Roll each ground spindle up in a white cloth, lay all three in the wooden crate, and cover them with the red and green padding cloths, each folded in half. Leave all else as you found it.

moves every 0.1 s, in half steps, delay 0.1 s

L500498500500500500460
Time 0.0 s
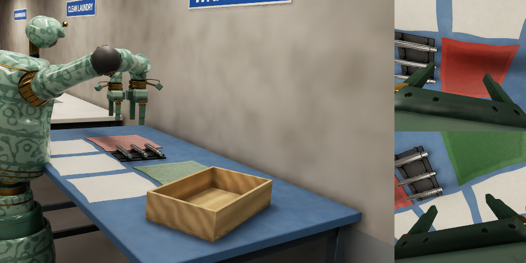C511 R442573661501600500542500409110e425512591 L406586740499600500457500590110e356534792

L504500498500504500460
L512504494500512500460
R497498499 L521506489500520500472
L529508483500528500500
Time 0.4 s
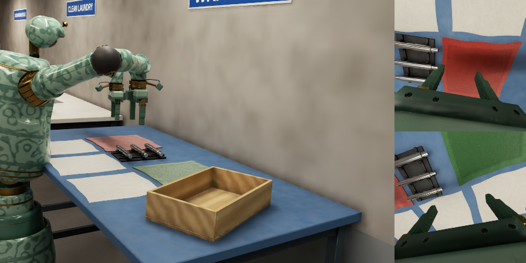C511 R442573661501600500542500409110e425512591 L408587738499600500464500593049e358535790

L536510482500532500500
L537510481499532498500
L536510482499532498500
L534508483501532497500
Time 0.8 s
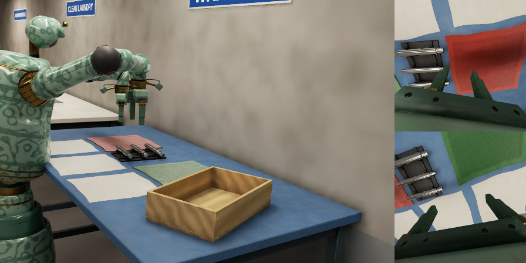C511 R442573661501600500542500409110e425512591 L416589735499600500487500599050e364539785

L536508482502534499500
L536510482500532500500
L536510482499532498500
L536510482499532498500
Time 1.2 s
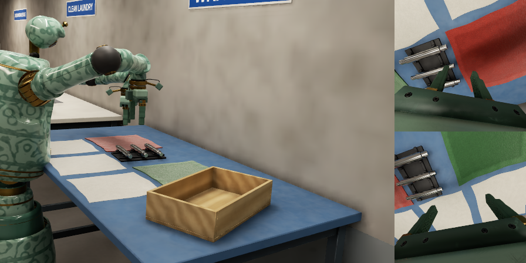C511 R442573661501600500542500409110e425512591 L424591731499600500511500599050e370543779

L536508482501532497500e523526466
L536510482501532497500
L536510482499534498500
L537510484500532500500
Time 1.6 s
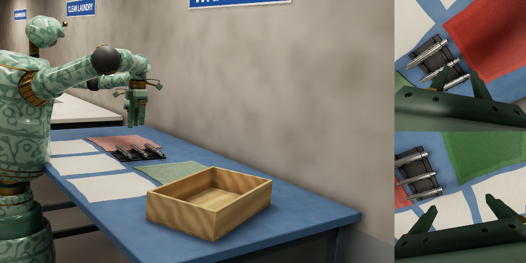C511 R442573661501600500542500409110e425512591 L431593727499600500534500594050e375548771

L536510482502532499500
L537508481501532497500
L537508481499534498500
L537510484499532498500
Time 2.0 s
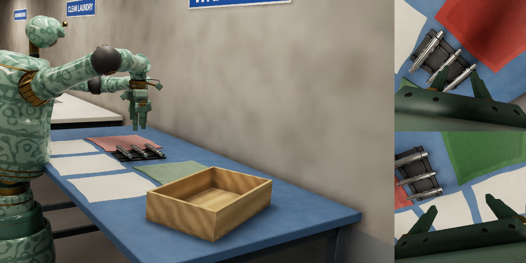C511 R442573661501600500542500409110e425512591 L439596724499600500556501583050e379551762

L536510482501532497500
L537508481501532497500
L537508481501532497500
L536508482501532497500
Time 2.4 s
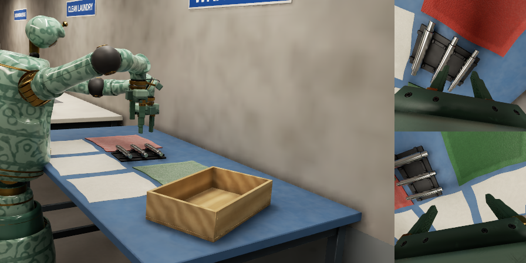C511 R442573661501600500542500409110e425512591 L447598720499600500574501568050e383552752

L534508483501530497500
L532508484499528498500
L527506486499524498500
L521504489501518497500
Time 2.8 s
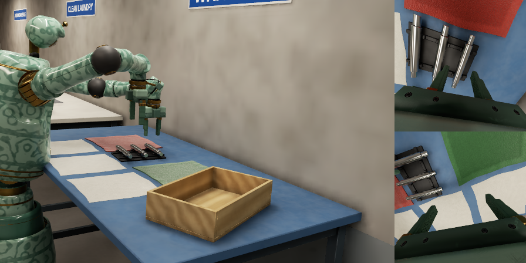C511 R442573661501600500542500409110e425512591 L453600717499600499586501551050e385551740

L513502495501510497500
hold
hold
hold
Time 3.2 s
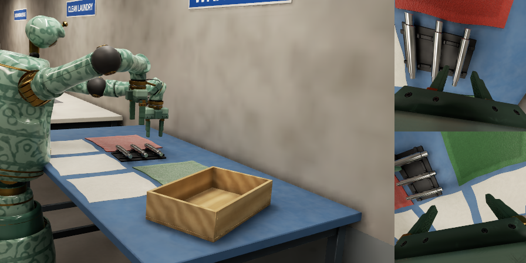C511 R442573661501600500542500409110e425512591 L455600716500600500588500547050e386550737

L499498498
hold
hold
L497496499
hold
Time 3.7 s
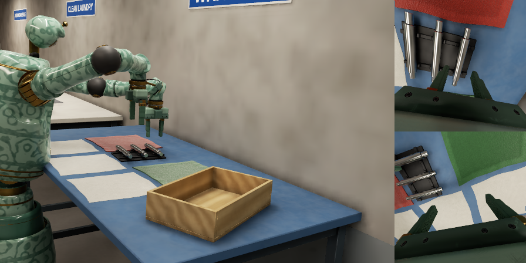C511 R442573661501600500542500409110e425512591 L455600716500600500588500547050e386550737

hold
L500502500
L500512500
L497524499
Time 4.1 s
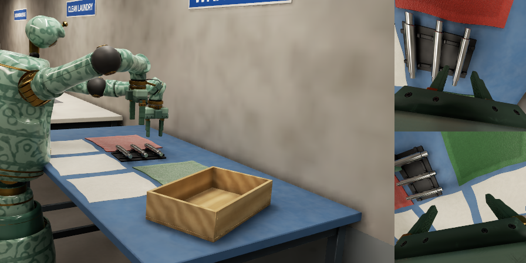C511 R442573661501600500542500409110e425512591 L455601716500600500588500547050e386550737

L497540499
L498550501
L498550501
L497546499
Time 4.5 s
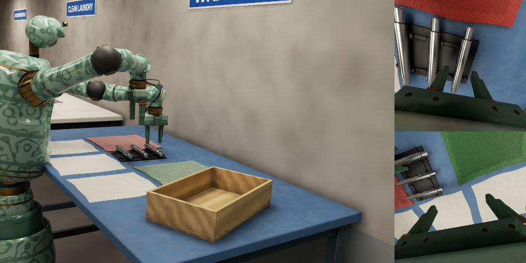C511 R442573661501600500542500409110e425512591 L455611716500600500588500547050e385555736

L497536499
L497524499
L500512500
hold
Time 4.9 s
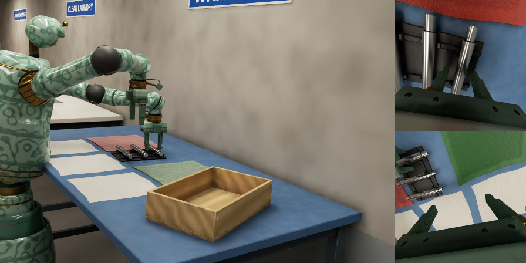C511 R442573661501600500542500409110e425512591 L454616716500600500588500547050e384558736

hold
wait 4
L498498501
hold
hold
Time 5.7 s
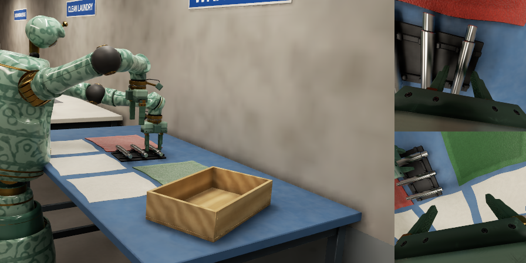C511 R442573661501600500542500409110e425512591 L454616716500600500588500547050e385558736

hold
L500500500500500500460
L500500500500500500460
L500498500500500500461
hold
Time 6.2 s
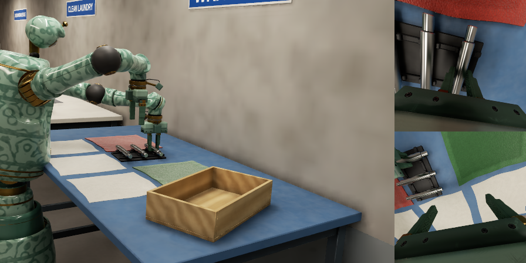C511 R442573661501600500542500409110e425512591 L454617716500600500588500547023e385558735

hold
hold
R499502507500506500460 L497482499
R498508514500514500460 L497462499
R496512522500520500460 L496440502502502499500
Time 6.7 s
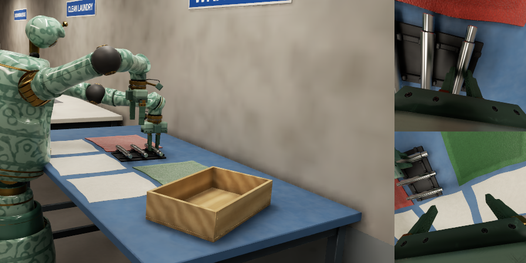C511 R442574662500600500540500408081e426513592 L454615716500600500588500547023e385557737

R496514527500526500480 L493430504
R497514529500528500500 L481436512
R497516529500528500500 L468452521
R496516531500528500500 L452470533
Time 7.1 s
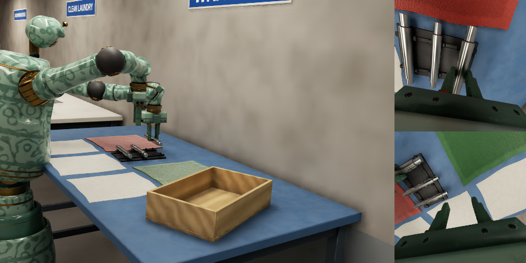C511 R442577668500600500522500402050e428514598 L452603718500600501588499547023e384555745

R496516531500528500500 L442484541
R497516529501528497500 L437492543
R497516529501528497500 L436494542499502503500
R497516529500528500500 L434492543
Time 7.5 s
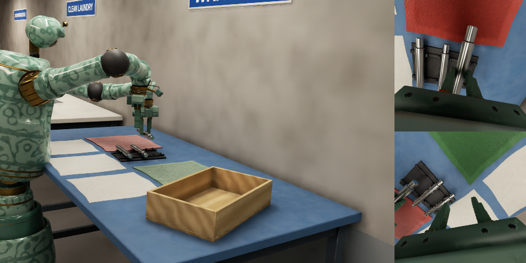C511 R441580674501600500502500400050e431515604 L441600726501600500588499547023e377559763

R495516530500528500500 L433492545501502502500
R495516530500528500500 L435492544
R497516529502528499500 L436494542
R498516530502528499500 L434494543
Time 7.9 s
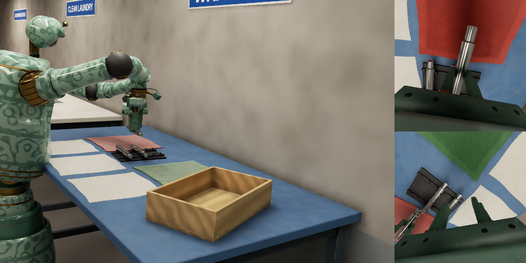C511 R441584681500600499481499402050e433517610 L428599735501600501589499545023e368559778

R497516529500528500500 L435494544498502501500
R497516529500526500500 L437492543
R497516529500526500500 L437492543501502502500
R497516529502528499500 L436492542
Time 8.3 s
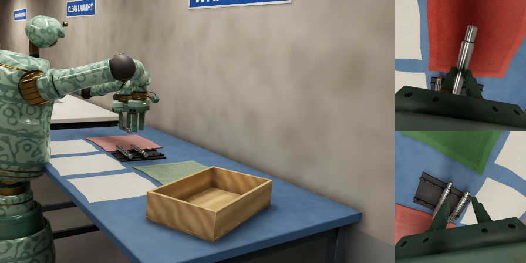C511 R441588687500600499462499408050e434520617 L414599744501600500589499545023e357558790

R497516529502528499500 L436492542
R497514529500528500500 L436492542
R495516530500528500500 L437492543
R497516529500528500500 L437494543500502500500e433502536
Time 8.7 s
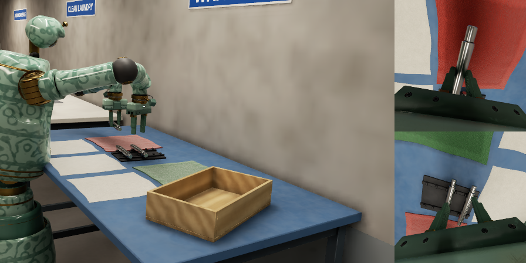C511 R440591693500600499443499418050e435523623 L401598753500600501590499544023e345556799

R497516529500526500500 L436492542
R497516529501528497500 L437492543
R497516529501528497500 L435492544
R497516529500528500500 L434494543499502503500
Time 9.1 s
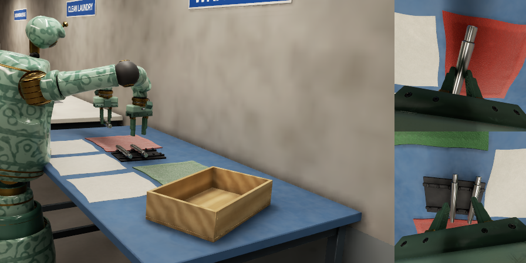C511 R440595699500600500428500431050e435526629 L388597762501600501590499543023e329556805

R497514529500528500500 L436492542
R496514527500526500500 L442492541
R497512524502522499500 L448494535
R498510519502516499500 L460494527
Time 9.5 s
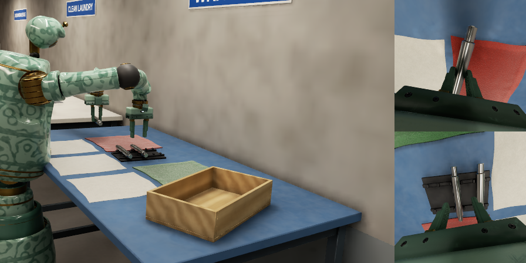C511 R439598706500600499416499446050e435528635 L376596770500600500591500542023e314554808

R499508512500512500500 L470494520
R500504504500508500500 L483496511
hold
hold
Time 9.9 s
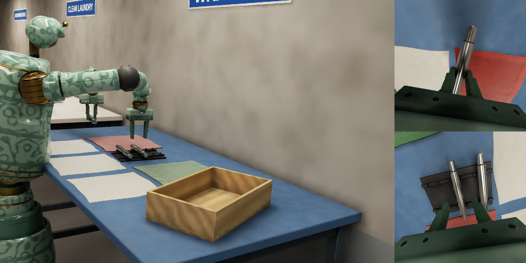C511 R439600708500600500412499453050e435530637 L371596774500600500591500543023e308553809

hold
hold
hold
R497496499 L499494498
hold
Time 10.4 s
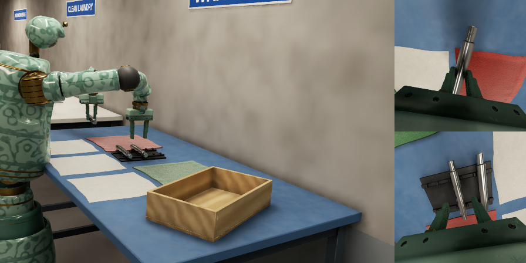C511 R439600708500600500412500453050e435530637 L371596774500600500590500543023e308553809

hold
hold
R499512498
R499526498
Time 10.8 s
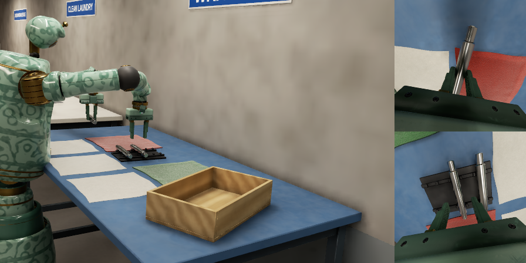C511 R439601708500600500412500453050e435530637 L371596774500600500590500543023e308553809

R502542499
R502552499
R500552500502500499500
R500546500
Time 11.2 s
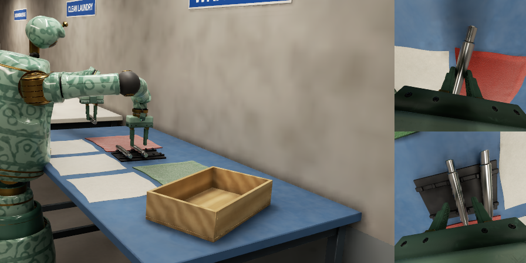C511 R439611708500600500412500453050e436536638 L371596774500600500590500543023e308553809

R499536498
R499526498
hold
R500502500
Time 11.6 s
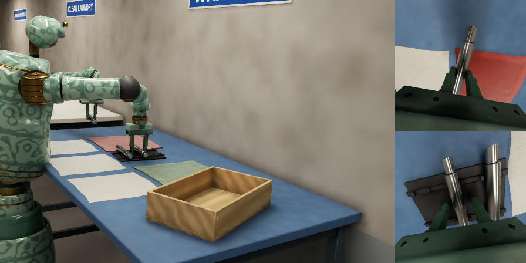C511 R439616708500600500412500453050e436539639 L371596774500600500590500543023e308553809

hold
hold
R499498498500500500460
R499498498500500500460
R499498498500500500460
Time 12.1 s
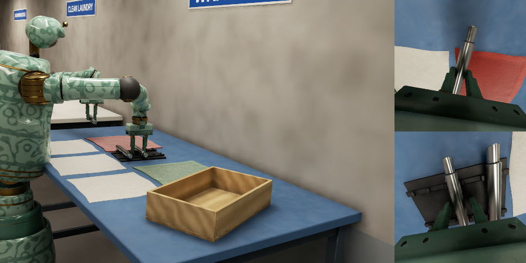C511 R440616708500600500412500453023e436539639 L371596774500600500590500543023e308553809

R497500499500500500490
R497500499500500500490
R497500499500500500490
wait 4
R499482498 L504496487
R499462498 L511496472
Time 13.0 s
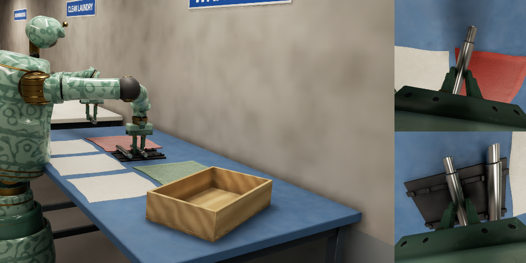C511 R439616708500600500412500453023e436539639 L371596773500600500590500543023e309553809

R500438496 L517496458502502499500
R499426489 L521496449
R498434474 L523494443
R496452457 L523494443
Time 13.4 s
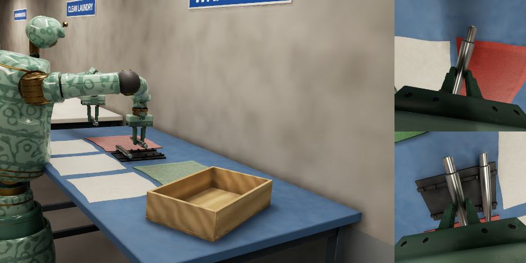C511 R439603705500600500412500453023e436531634 L376596763500600501591500542023e320554807

R493472438500502500500 L523496443
R493480425 L525496443e562510482
R495486420 L525496443e562510480
R494486418500502500500 L523496443
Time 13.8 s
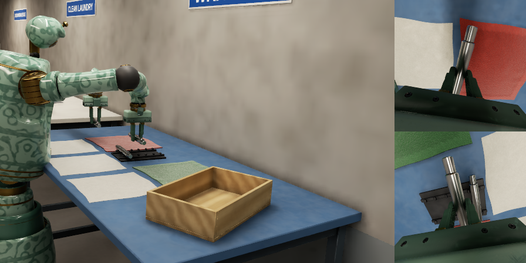C511 R439599691500600501411500454023e436528620 L381596752500600501591500542023e334555804

R492486419 L523496443
R492486419498502501500 L525494443
R493486420498502501500 L523494443497500499500
R494486418 L523494443
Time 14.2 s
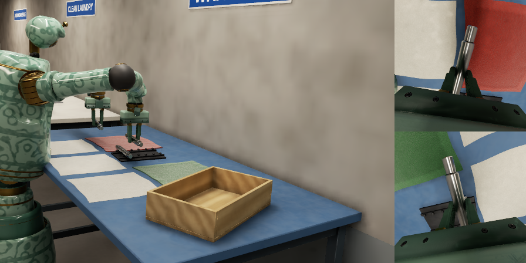C511 R437597674500600500411500455023e434526603 L387596740500600501591500542023e346555798

R494488418500502500500 L523496443
R494488418 L525496443
R493486420500502500500e465496426 L524496445e550502461
R493486420497502499500 L522496446
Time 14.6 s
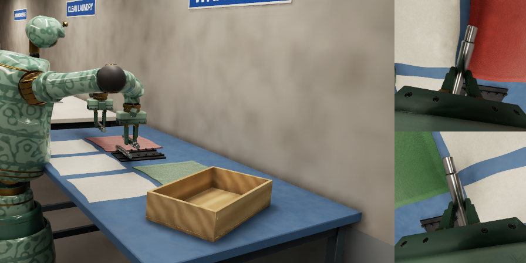C511 R437596657500600501410500456023e427526586 L392596728500600500591500542023e358554790

R494488427497502499500 L521496449
R493488434500502500500 L519494454
R496490448500502500500 L515494463
R496492462 L510494475
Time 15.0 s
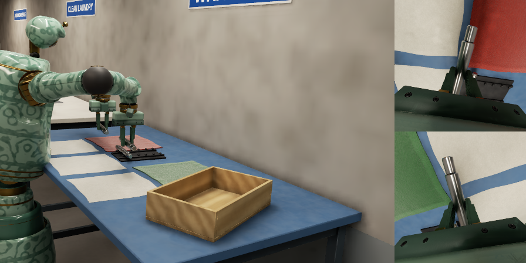C511 R436594644500600501410501457023e420528573 L397596719500600500591500542023e366553783

R497494481 L503496487
hold
hold
hold
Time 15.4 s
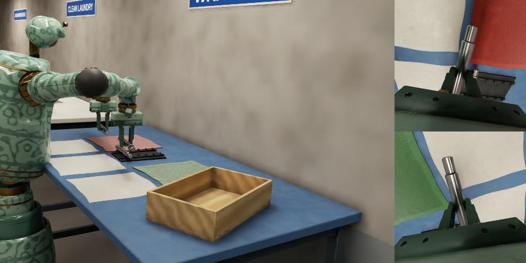C511 R436594641500600500410500457023e418529571 L397596717500600500591500542023e367553781

hold
B497497501
B492492503
B486486506
B481480508
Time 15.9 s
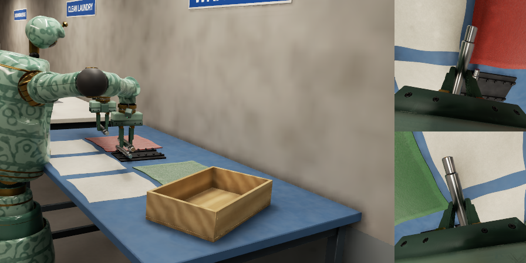C511 R435594640500600500410500457023e417529568 L396597715500600500590500543023e364553778

B477475510
B473471512
B469467513
B466465514
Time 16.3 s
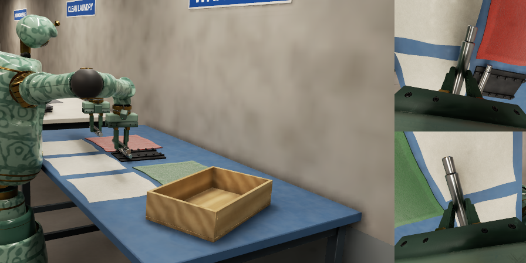C511 R431594629500600500411500454023e416529556 L390597703500600500589500545023e356553764

B464463515
B465463515
B465463515
L500496500 B467465514
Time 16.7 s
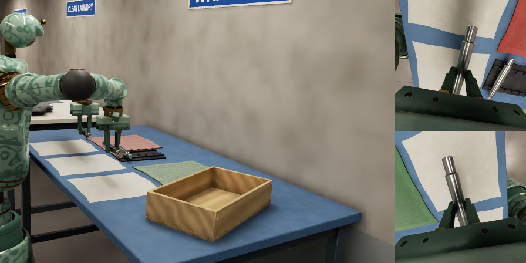C511 R426594614500600500413500450023e414529541 L382596686500600500587500549023e345553746

B470468512
B473471511
B477476510
B482481507
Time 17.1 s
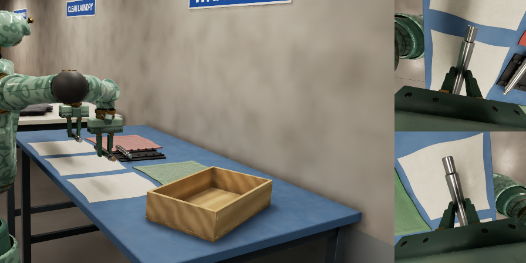C511 R422594601500600500415500447023e413529528 L376596671500600500585500552023e337553731

B487487505
B493493503
hold
hold
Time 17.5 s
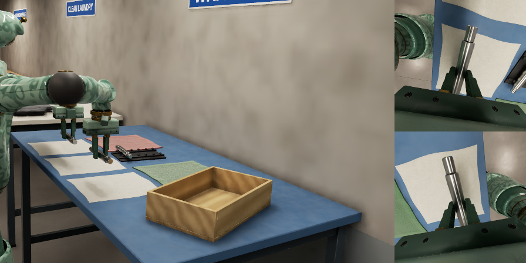C511 R421594596500600500416501446023e413529524 L373596666500600500585500553023e335553726

hold
hold
L499496498
L504506495
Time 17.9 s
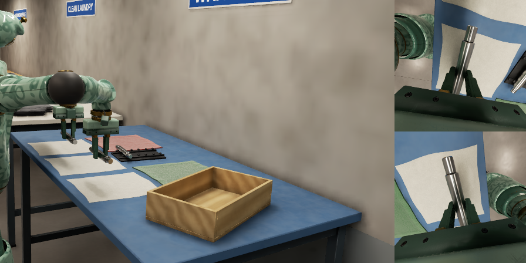C511 R421594596500600500416500446023e413529525 L374596666500600500585500553023e335553726

L511518490
L516532483
L520540478
L520544478
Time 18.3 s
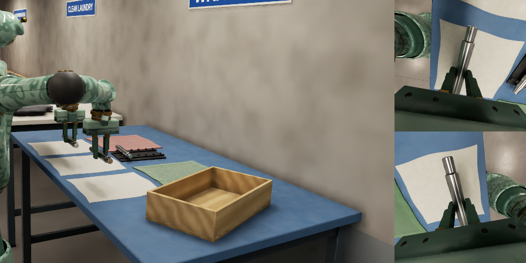C511 R421594596500600500416500446023e413529525 L376602664500600500585500553023e337559723

L518544482
L512546487e499548480
L505542493
L501532497
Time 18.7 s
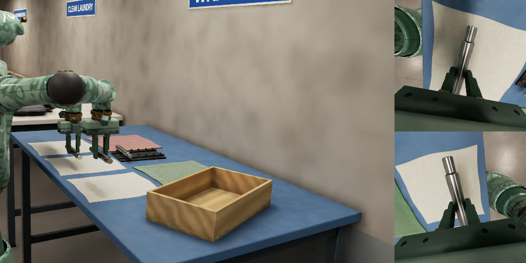C511 R421594596500600500416500446023e413529525 L380613661500600500585500553023e338568719

L497522499
L497510499
hold
hold
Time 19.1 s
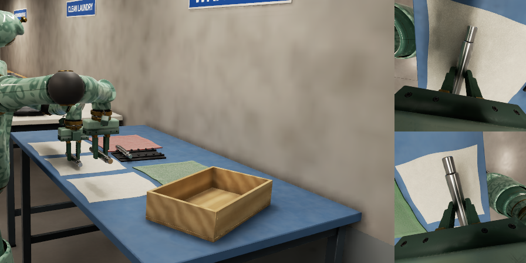C511 R421594596500600500416500446023e413529525 L380617661500600500585500553023e337571718

L498496501
L498498501
L498500501
L499500498
L499502498498498501500
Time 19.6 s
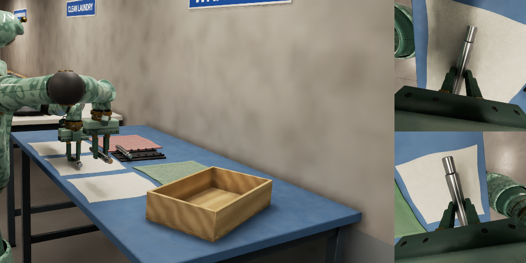C511 R421594596500600500416500446023e413529525 L380618661500600500585500553023e336571718

L497502499
L498500501
L498500501
L500500500
